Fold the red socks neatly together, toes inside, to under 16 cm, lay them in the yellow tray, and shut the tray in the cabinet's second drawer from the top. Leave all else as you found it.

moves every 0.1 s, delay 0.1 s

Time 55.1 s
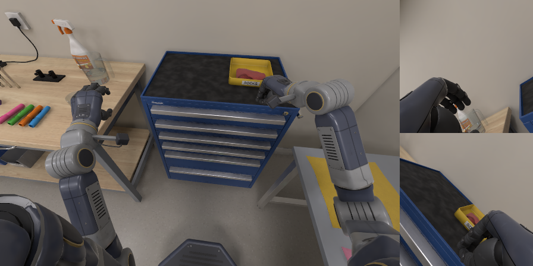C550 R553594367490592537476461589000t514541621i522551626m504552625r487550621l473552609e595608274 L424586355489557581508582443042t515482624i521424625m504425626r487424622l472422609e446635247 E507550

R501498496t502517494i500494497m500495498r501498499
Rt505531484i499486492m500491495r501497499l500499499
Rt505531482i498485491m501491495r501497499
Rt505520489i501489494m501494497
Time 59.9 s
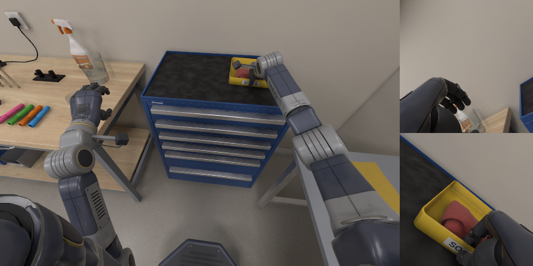C550 R559610420504597525516475595000t516537624i522549625m506549625r488550621l472553609e570581306 L424586355489557581508582443042t515482624i521424625m504425626r487424622l472422609e446635248 E507550

hold
hold
hold
R501498499
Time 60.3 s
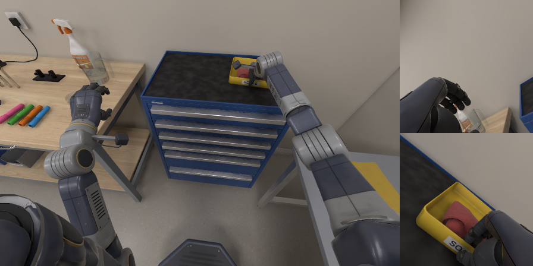C550 R558610420504597525516475595000t516538624i522550625m505549625r488550621l473552609e570581306 L424586355489557581508582443042t515482624i521424625m504425626r487424622l472422609e446635248 E507550

hold
hold
R500498498
R500497498
R500491496504498499500
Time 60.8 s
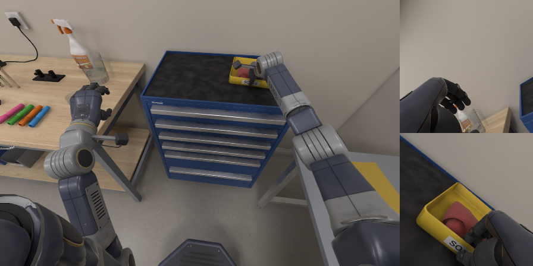C550 R559610420504597525516475595000t516538624i522550625m505549625r488549621l473552609e570581306 L424586355489557581508582443042t515482624i521424625m504425626r487424622l472422609e446635248 E507550

R500482494509495499500e517510492
R500477490510492499500
R499473486508490499500
R499472484505489500500
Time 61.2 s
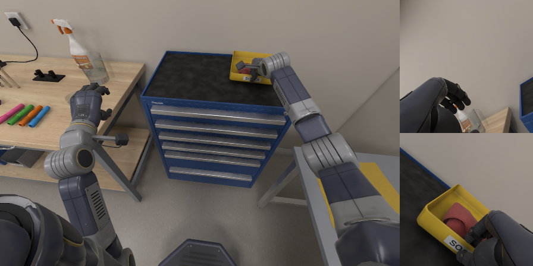C550 R558602417503593536507464593000t516538624i522550625m505549625r488549621l473552609e577585303 L424586355489557581508582443042t515482624i521424625m504425626r487424622l472422609e446635247 E507550

R498472483503489500500
R499480488502492500500
R499491494501496500500
hold
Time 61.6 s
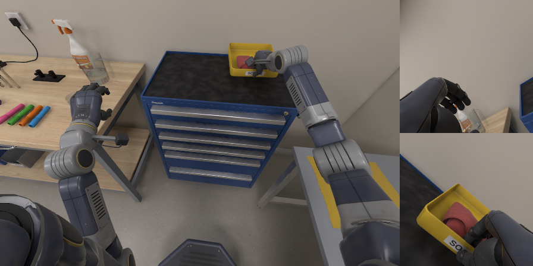C550 R558593412498592539495461592000t516538624i522550625m505549625r488549621l473552609e583587300 L424586355489557581508582443042t515482624i521424625m504425626r487424622l472422609e446635248 E507550

hold
R500498499
hold
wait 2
R495501486500501500500 L519511498504500500500
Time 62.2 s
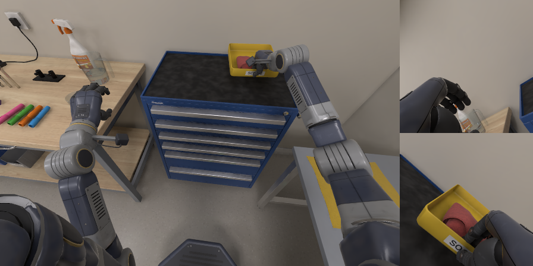C550 R558593412498592539494461592000t516538624i522550625m505549625r488549621l473552609e583587299 L424586355488557581508582443042t515482624i521424625m504425626r487424622l472422609e446635248 E507550

R491503473499503500500 L539524498508501501500
R490503467498503500500e508514489 L548528497509502502500
R491502467498503499500 L545528498509501501500
R489504468498503499500i496475487l500498499 L538532500509501501500
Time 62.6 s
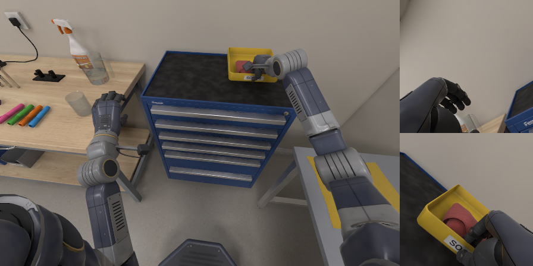C550 R555594403499593537497463593000t516538624i522550625m505549625r488549620l473552609e585592296 L438594355489550586506587451042t515482624i521424625m504425626r487424622l472422609e461632234 E507550

R488505469497503500500 L529537502508502501500
R487504470497502500500 L518540505507503500500
R489502472498502499500 L512540507507503500500e471503499
R493502480499502499500 L508543508507504500500e479504507
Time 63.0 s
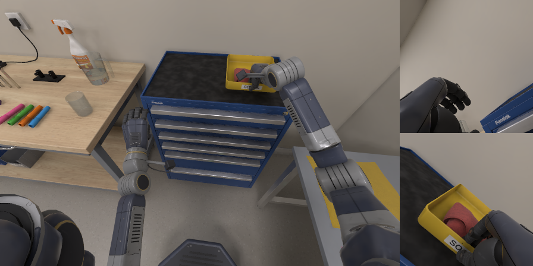C550 R550596390501594533501467594000t516538624i522550626m505549625r488549620l473550608e586598292 L451609356491539592504592461042t515482624i521424625m504425626r487424622l472422609e456630223 E507550

L505548509507505501500
L504551510507505501500
R499498499500500500500 L502551511507505500500
R499498498 L502546516506506500500
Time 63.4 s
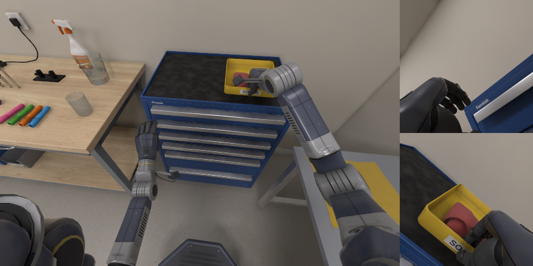C550 R548597385502595532502468595000t516538624i522550626m505549625r488549620l473550608e586599290 L454630361496528596501596472042t515482624i521424625m504425626r487424622l472422609e449632228 E507550

L502538523505508500500
L503528528504509500500
L503519530502508499500
L502510529501505500500
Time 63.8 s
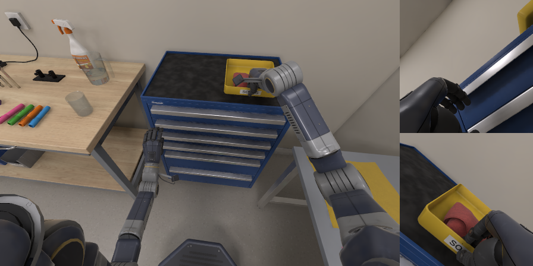C550 R548597385502595531502469595000t516538624i522550626m505549625r488549620l473550608e586599290 L456647371507520598498598480042t515482624i521424625m504425626r487424622l472422609e448635245 E507550

L502504525500502500500
L503501523
L503499522t500498500i500502500m500502500r500502500l500503500
L502499516t500490500i500510500m500511500r500511500l500511500
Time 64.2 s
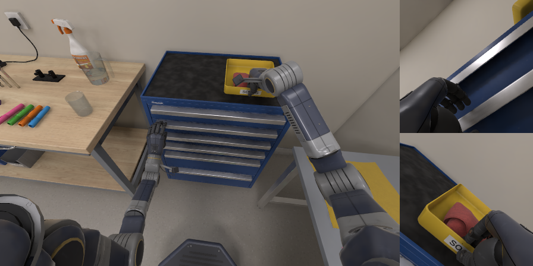C550 R548597385502595531502469595000t516538624i522550626m505549625r488549620l473550608e586599290 L457650383512519598498598482042t515482624i521424625m504425626r487424622l472422609e448634260 E507550

L501499507t500488500i500512500m500513500r500513500l500513500
L500499501t500489500i500512500m500513499r500513499l501513500
L500499500t500491500i500506500m500501499r500507499l501505500
L500500500t500499499i500502499m500502499r501502499l500505500
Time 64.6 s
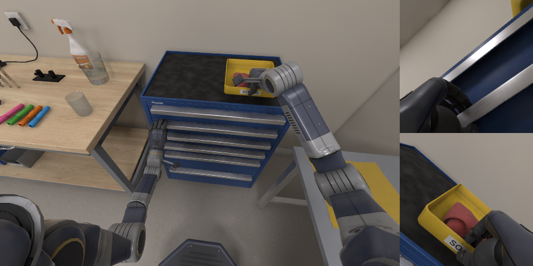C550 R548597385502595531502469595000t516538624i522550626m505549625r488549620l473550608e586599290 L458649387512519597498598481021t515471624i521435626m504436626r487436622l472435609e448633264 E507550

L500501501t502483494i499509497m500506498r501503499
L500500502t504468486i499517493m500511496r501505498l500502500
Lt505461480i499522491m500513495r500506498l501502499
L500501501t505462481l501503499
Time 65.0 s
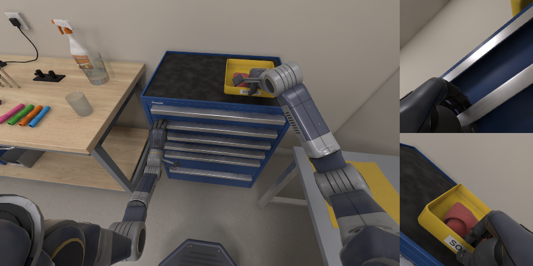C550 R548597385502595531502469595000t516538624i522550626m505549625r488549620l473550608e586599290 L458649388512519598498598482017t515469624i521437625m504437625r488437622l472439609e448633266 E507550

hold
Ll500502500
hold
hold
hold
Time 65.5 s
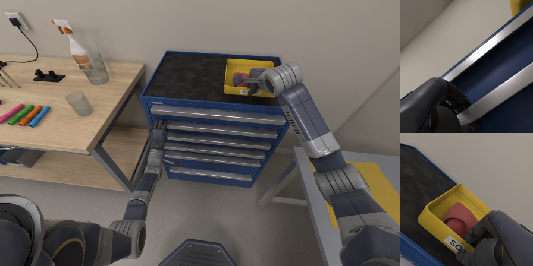C550 R548597385502595531502469595000t516538624i522550626m505549625r488549620l473550608e586599291 L458649388512517598497598483016t515468623i521438625m504437625r487438621l472440609e448633266 E507550

hold
R499500500
hold
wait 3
L499500498
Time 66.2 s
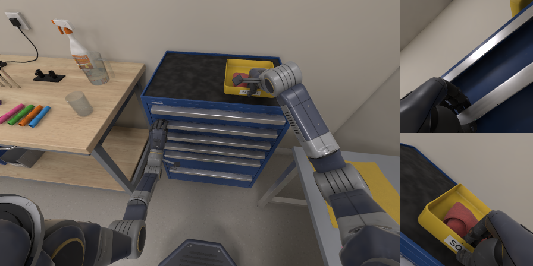C550 R548598385502595531502469595000t516538624i522550626m505549625r488549620l473550608e586599291 L458649388512517598497598483016t515468623i521438625m504437625r487438621l472440609e448633267 E507550

L498500489
R500498498 L497500478
R500497497 L495500464
L494500452
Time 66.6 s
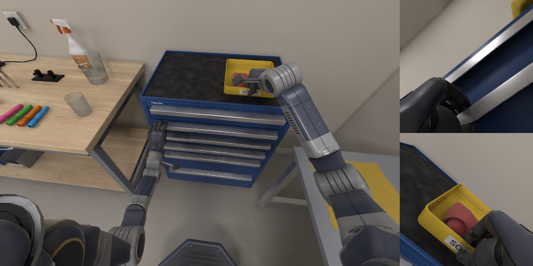C550 R548598384502595531502469595000t516538624i522550626m505549625r488549620l473550608e586599289 L457649383512518598497598482017t515469624i521437625m504436626r487437622l472439609e448633261 E507550

L493500445
L493500446499500500500
L493500448
L493500450
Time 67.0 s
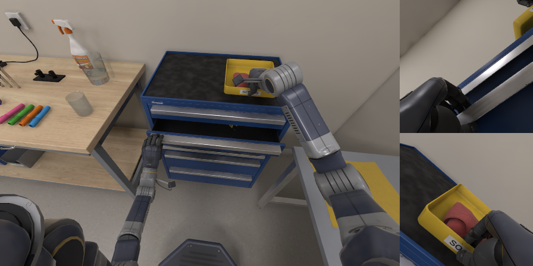C550 R548597385502595531502469595000t516538624i522550626m505549625r488549620l473550608e586599291 L455649363512518598496598483017t515468624i521437625m504437625r487437621l472440609e449634243 E507550

L493500449500500499500
L493500448
L493500447
L493501447
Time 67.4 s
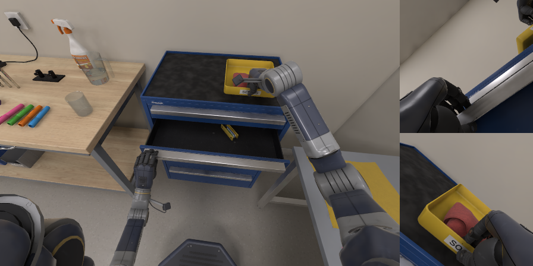C550 R548598385502595531502469595000t516538624i522550626m505549625r488549620l473550608e586599290 L452649341512517598497599484016t515468623i521437625m504437625r487437621l472440609e450630224 E507550

L493501448500501500500
L493501448
L493500448
L493500450499500499500
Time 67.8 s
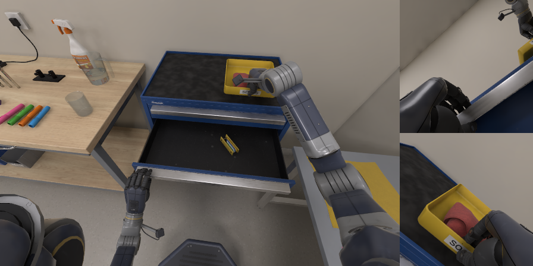C550 R548598385502595531502469595000t516538624i522550626m505549625r488549620l473550608e586599290 L449649320512516598496599485016t516468623i521437625m504437625r487437621l472440609e451623209 E507550

L494501456500500499500
L495501466500500500500
L497500481
hold
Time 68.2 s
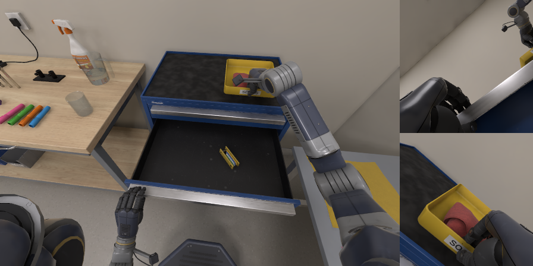C550 R548598385502595531502469595000t516538624i522550626m505549625r488549620l473550608e586599291 L447649304512514598495599486016t516468623i521437625m504437625r487438621l472440609e451616200 E507550

hold
hold
R485498487
R470499475
R464499471500499500500e492504501
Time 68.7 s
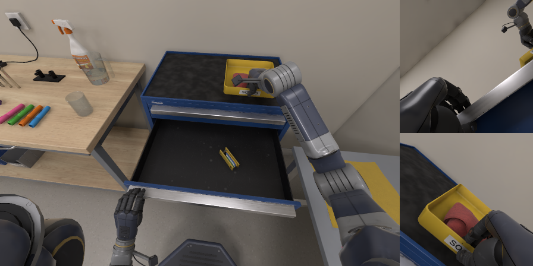C550 R546598383502595531502469595000t516538624i522550626m505549625r488548620l473550608e585600291 L447649303512514598495599486016t516468623i521437625m504437625r487438621l472440609e451615199 E507550

R465500471
R465499471
R465499472500500500500
R465499472499500500500
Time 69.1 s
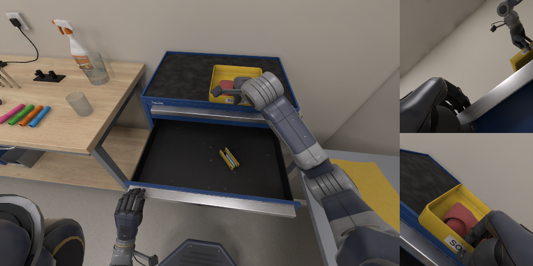C550 R531598371501595531502469595000t516538624i521550626m505549625r488548620l473550608e581602291 L447650303512514598495599486016t516468623i521437625m504437625r487438621l472440609e451616200 E507550

R465500472
R466499472500499500500e484498508
R466499472
R466499472
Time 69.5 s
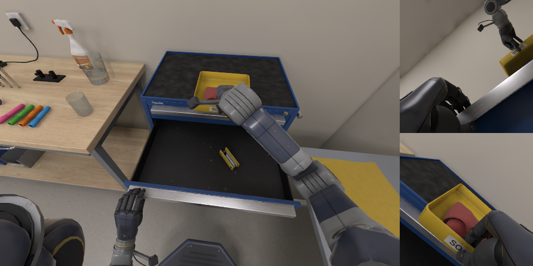C550 R515598359501596529501471596000t516538624i521550626m505549625r488548620l473550608e574603294 L447650303512514598495599486016t516468623i521437625m504437625r487438621l472440609e451616200 E507550

R465500471499500500500
R466500472
R466500472500499500500
R468502472e476496506
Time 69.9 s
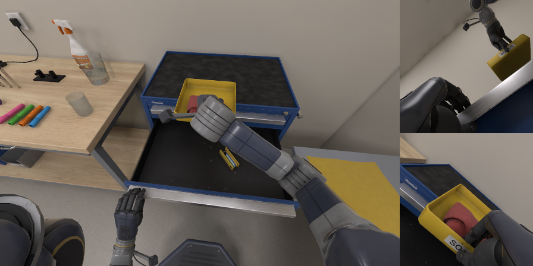C550 R500598347501596528501472596000t516538624i521550626m505549625r488548620l473550608e563602298 L447649303512514598496599486016t516468623i521437625m504437625r487438621l472440609e451616200 E507550

R471506473e478497503
R479514474500500500500
R486523475
R492531478
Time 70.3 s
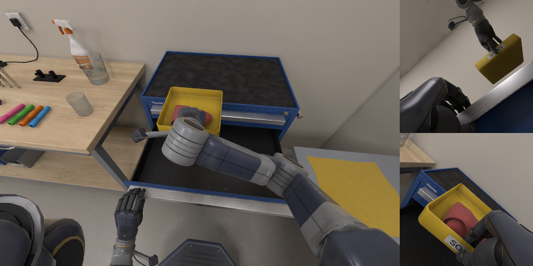C550 R488602335500596528500472596000t516538624i521550626m505549625r488549620l473550608e554602298 L447650303512514598496599486016t516468623i521437625m504437625r487438621l472440609e451616200 E507550

R496536482
R499541487e511520482
R499544492e513519481
R500545496e513519480
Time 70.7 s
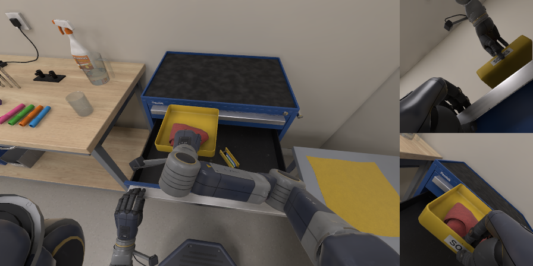C550 R486618328500596528500472596000t516538624i521550626m505549625r488548620l473550608e556611291 L447650304512514598495599486016t516468623i521437625m504437625r487438621l472440609e451616200 E507550

R500546498e513517479
R500546499e511515480
R500544499e509512482
R500539499
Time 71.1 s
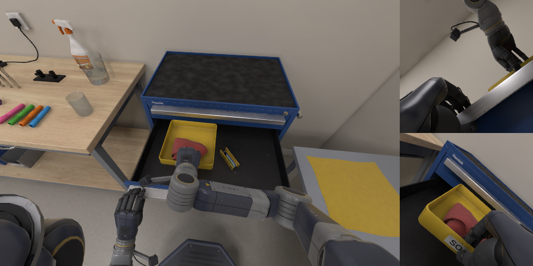C550 R486639327501596527500473596000t516538624i521550626m505549625r488548620l473550608e561619282 L447650304512514598495599486016t516468623i521437625m504437625r487438621l472440609e451616200 E507550

R500533499
R500526499
R500521499
R500517499
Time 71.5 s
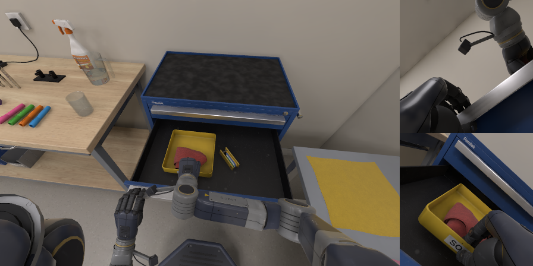C550 R486655327500596527500473596000t516538624i521550626m505549625r488548620l473550608e563623276 L447650304512514598495599486016t516468623i521437625m504437625r487438621l472440609e451616200 E507550

R500515499e501501498
R501508500
hold
hold
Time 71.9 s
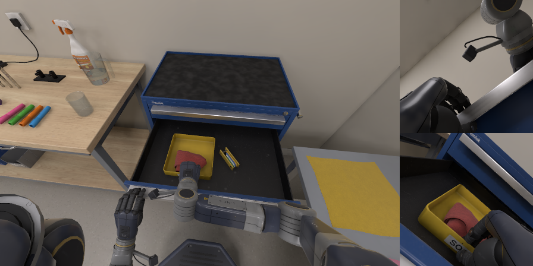C550 R486660327500596528500472596000t516538624i521550626m505549625r488548620l473550608e563623275 L447650304512514598495599486016t516468623i521437625m504437625r487438621l472440609e451616200 E507550

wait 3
Rt504538479i497477488m500490494r500499499l499501501
R500501499t501522491i499491496m499500498r500505500l499505501
R500500499500500499500t499499499i500508499m499512501r499514502l499512501
Rt498488500i500511499m500515500r499517502l500518500
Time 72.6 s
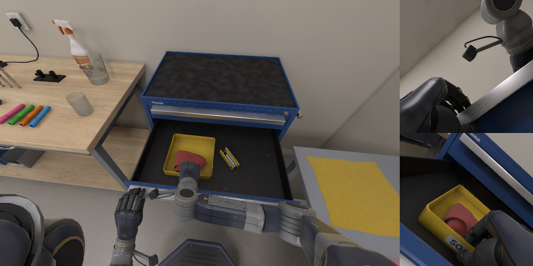C550 R486660327500596527500473596000t516539624i522552626m504551625r488551620l472553609e563623275 L447650304512514598495599486016t516468623i521437625m504437625r487438621l472440609e451616200 E507550

R500498500500500500500t498486501i500515499m500512500r500513501l500513500
R500495499t499488501i499512500m500509500l501508500
R501486499t500496500i499506500m500504500
R501475499t501500500i499500500l500501500
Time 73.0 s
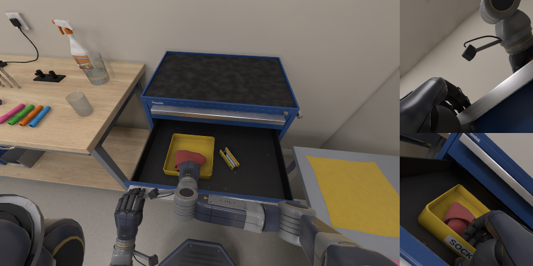C550 R486659327501596527500473596026t515526624i521567625m504566625r488567622l473569609e563623275 L447650304512514598495599486016t516468623i521437625m504437625r487438621l472440609e451616200 E507550

R503470500t500501500
R506468501e502493510
R512466504t500501500e507492510
R518465505e511493507
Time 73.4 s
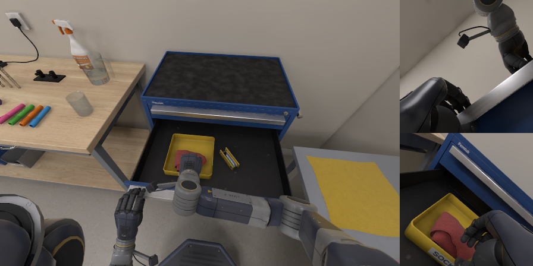C550 R488646328500596527500473596025t515527624i521566625m504567625r488567622l472569609e564621278 L447650304512514598495599486016t516468623i521437625m504437625r487438621l472440609e451616200 E507550

R524464506e515494505
R529463508t500495500i500505500m500505500r500505500l500505500e517493505
R530463508t500486500i500514500m500513500r500512500l500513500e517491505
R528465507t500479500i500521500m500518500r500516501l499521499e515490505
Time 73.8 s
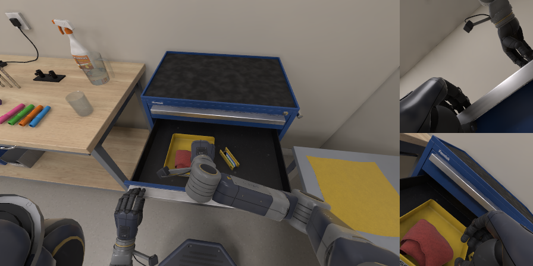C550 R499630331500596527500473596030t515525624i521569625m504569625r488570622l472572609e570618281 L447649304512514598495599486016t516468623i521437625m504437625r487438621l472440609e451616200 E507550

R517478504t500475500i500525500m500521501r500521501l499523496
Rt500474499i500526499m500526500r500528500l500521493
Rt500481499m500521500r500520499l500514494
Rt500489498r500512498
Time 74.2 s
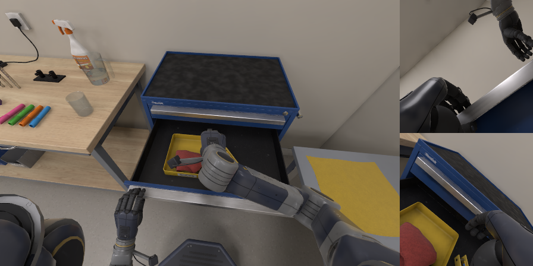C550 R505622333500596527500473596091t515494624i521601625m504598626r488599623l472600605e574616282 L447650304512514598495599486016t516468623i521437625m504437625r487438621l472440609e451616200 E507550

Rr500505499
hold
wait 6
L500500501
L501500511
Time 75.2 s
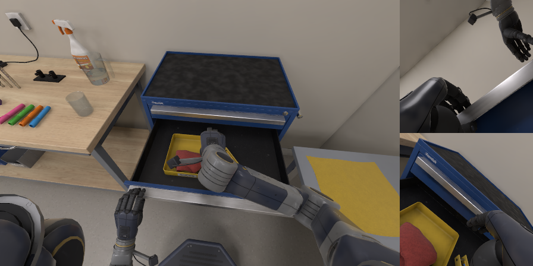C550 R505622333500596527500473596096t515488623i521605624m504606626r488607621l471604602e574616282 L447650304512514598495599486016t516468623i521437625m504437625r487438621l472440609e451616200 E507550

L503500524
L505499541
R500500501 L506498552
L507497556
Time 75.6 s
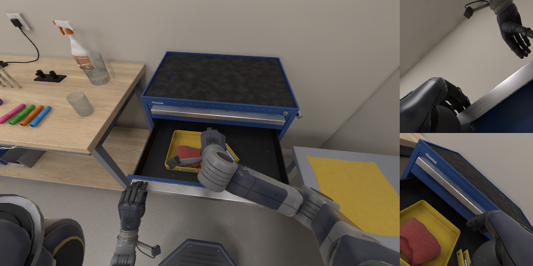C550 R505622333501596527500473596096t515488623i521605624m504606626r488607621l471604602e574616283 L448649313512514598496599487015t516468623i521438625m504438625r487438621l472440609e451620205 E507550

L507497555
L507496554
L507495553
L507495553
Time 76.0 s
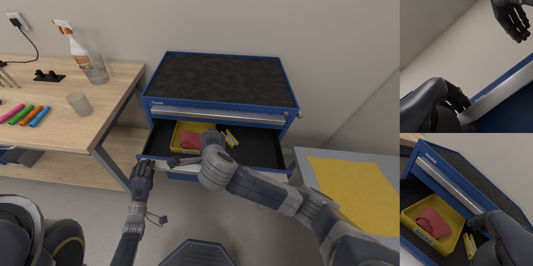C550 R505622333501596527500473596096t515488623i521605624m504606626r488607621l471604602e574616282 L451649336512514598496599486015t516468623i521438624m504438625r487439621l472441609e450628219 E507550

L507494553
L507493553
L507493553
L507492552
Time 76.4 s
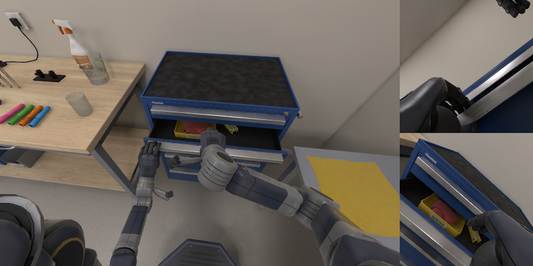C550 R505622333501596527500473596096t515488623i521605624m504606626r488607621l471604602e574616282 L454649358512515598496599486015t516470623i521440624m504439624r487440621l472441609e449634237 E507550

L507492551
L507490545
L506491536499500500500
L504492525
